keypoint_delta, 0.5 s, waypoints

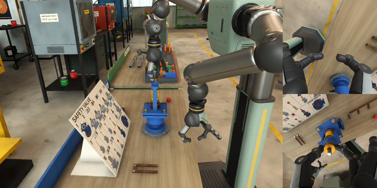R 52 352 994, 0 100 0, 47 0 88, 25, tips 0 -24 144, 23 100 131, 0 19 147, -23 98 134. L 203 559 755, 0 100 0, -97 0 -23, 30, tips 0 25 129, 23 -102 129, 0 -23 131, -23 -102 129. Base. Camera 1434, -2 40 91, 100 4 0

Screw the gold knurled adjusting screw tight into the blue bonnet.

R501499499499500523500500476t500531485i500488508m500454469r500492506 L500500500t500501500i500500500m500500500r500500500 B500500500
